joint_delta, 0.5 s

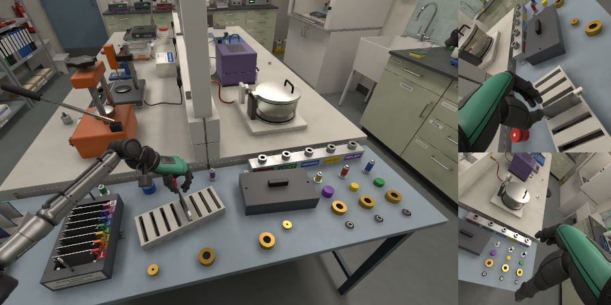R joints 68 71 -20 100 76 -105 17, 428 -415 548, 0 0 -100, 100 0 0, 96, tips 15 -12 123, 21 106 124, 4 106 125, -13 107 122, -28 104 102. L joints 37 31 -39 79 68 -65 -41, 526 133 118, 1 1 -100, -46 89 0, 8, tips 14 -35 124, 24 -59 125, 7 -59 125, -10 -40 66, -21 -39 60. Torso joints 440. Base. Head -2 41. Camera 85 -3 648, 75 -3 -66, -4 -100 0

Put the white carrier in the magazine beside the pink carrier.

L486488496470499528466499t500500500i500501500r500500500l500499500 B500500500
